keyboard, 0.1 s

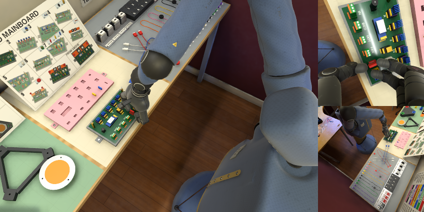R -79 854 487, -17 98 9, -56 -17 81, 13, tips 0 -20 157, 15 22 160, -15 10 158. Base. Camera 1618, 2 85 52, 100 -3 0

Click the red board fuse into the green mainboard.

> z6 thumb 0 -2 0 middle 0 4 1
